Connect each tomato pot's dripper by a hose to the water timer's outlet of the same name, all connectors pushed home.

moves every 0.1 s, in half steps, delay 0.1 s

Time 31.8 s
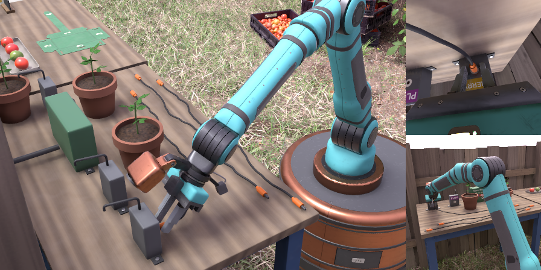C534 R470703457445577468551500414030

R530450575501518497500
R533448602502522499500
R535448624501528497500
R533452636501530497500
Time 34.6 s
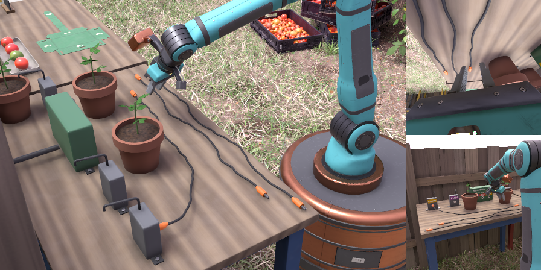C534 R454693599460584536431499427030

R424538614499534498500
R427540606499532498500
R434540593499528498500
R445540576500522500500
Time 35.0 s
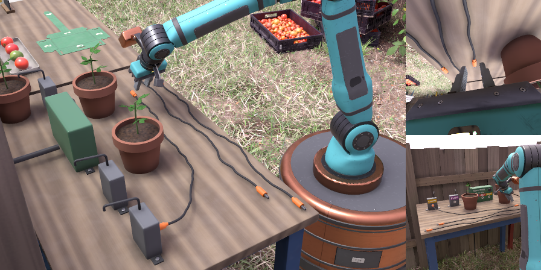C534 R443699615468585541421500439030

R458536558500518500500
R473532539
R484522526500508500500
R493512513
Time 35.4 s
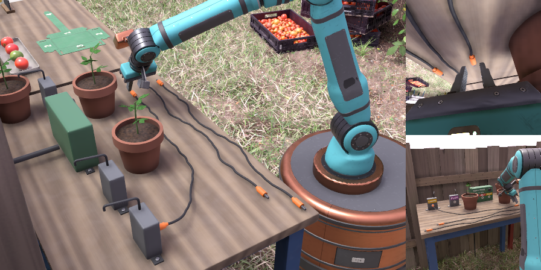C534 R435706626473586544414500449030

hold
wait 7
R502498499
R502502499
R503508501500502500500
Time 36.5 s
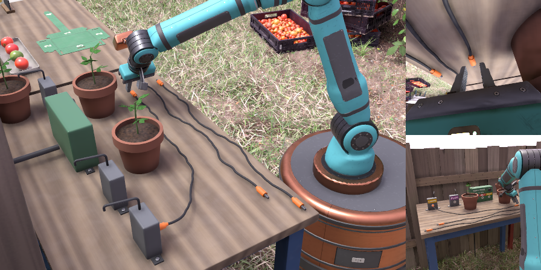C534 R434707627474586545413500450030

R501510502
R502510504
R501508502500502500500
R503510501
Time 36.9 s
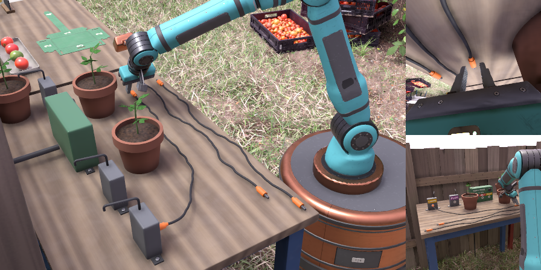C534 R434708627474586545413500450030

R503512501
R503512501
R503512501
R502512499
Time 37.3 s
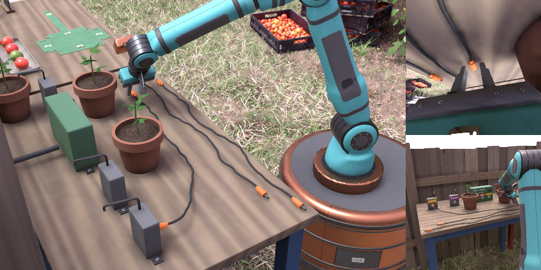C534 R434711627475586545413500451030

R502510499
R502506499
hold
R503498501500500500470
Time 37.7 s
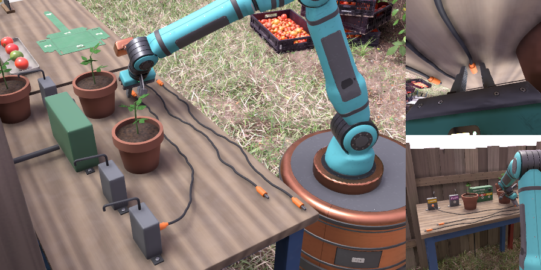C534 R434713627475586545413500451030

hold
hold
hold
hold
hold
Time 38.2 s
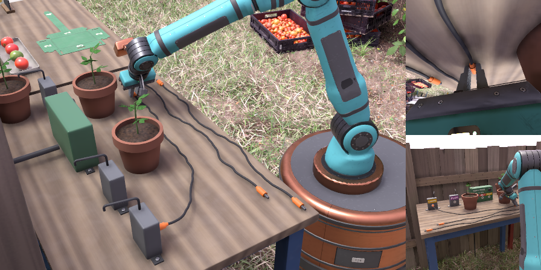C534 R434713627475586545413500451013

R505484497500498500500
R509470495500494500500
R517452489502486499500
R524438481504478498500
R532430470504470495500
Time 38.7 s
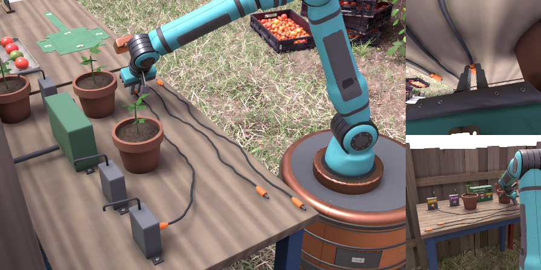C534 R435709627474586544415501448013

R536426461505464493500
R538426451505460493500
R536426443507456492500
R532432436507452492500
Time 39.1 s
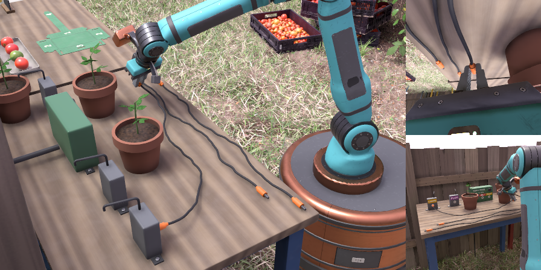C534 R439700622469585542424505435013

R525438431510450493500
R518446430510450493500
R510452429511450494500
R503458428511452494500
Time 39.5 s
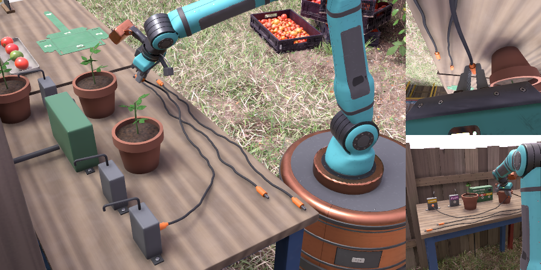C534 R444689610462585537447512416013

R495462430511452494500
R489470431512450496500
R481474433512450496500
R473478435512450498500
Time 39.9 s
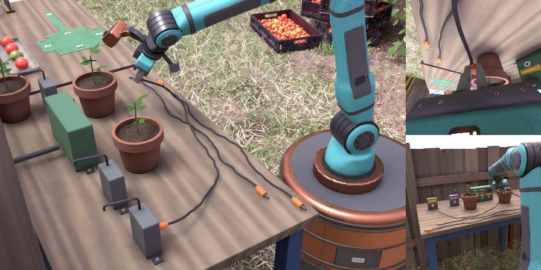C534 R443684599455584531471519406013

R468480438512450498500
R461486442513450500500
R453492445513450500500
R446494449514450502500
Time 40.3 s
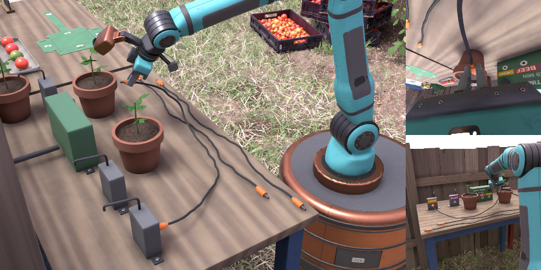C534 R437682590449583524498527404013

R439500453514452502500
R431506459513452504500
R427510464513452504500
R422514471512454505500
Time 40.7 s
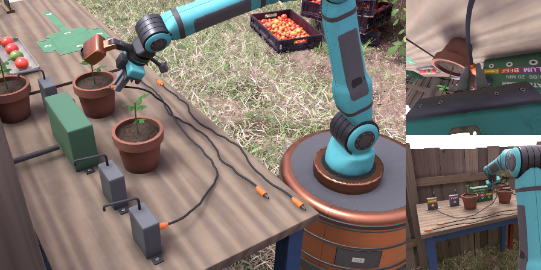C534 R427682582443581516522534409013

R423520477512458505500
R428524483509464504500
R437528488507472505500
R452524489505480504500
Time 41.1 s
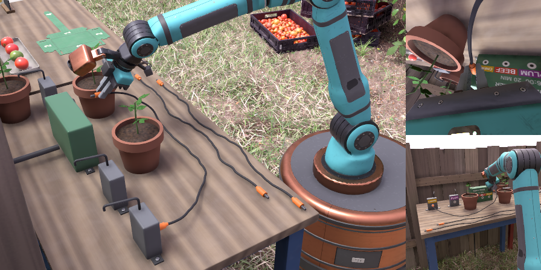C534 R415686579439579508541540418013

R467522488502488504500
hold
R493506495
R499500498500498500500
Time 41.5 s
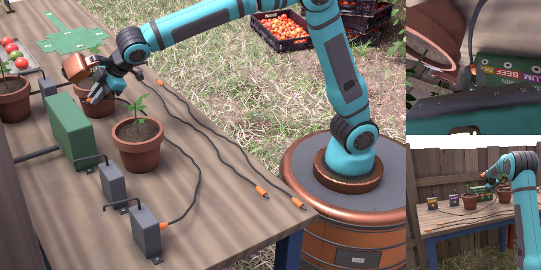C534 R410689577437578505546542422013

hold
hold
hold
R503508496
R502520495502502499500
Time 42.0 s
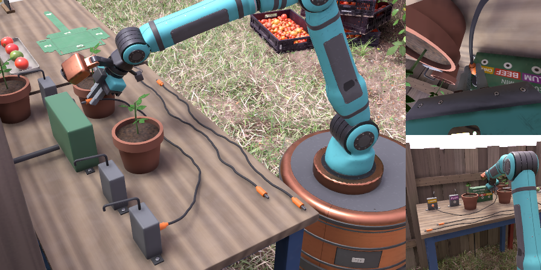C534 R409690577437578504547542422013

R500536491503502496500
R498548488
R495552487503502496500
R492552484503502496500
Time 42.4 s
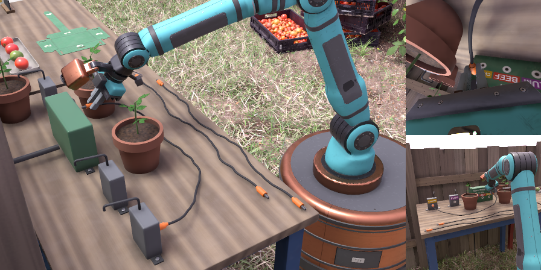C534 R409693576438578505546542422013

R490544485503502496500
R488534486503502496500
R489522488
R490514489
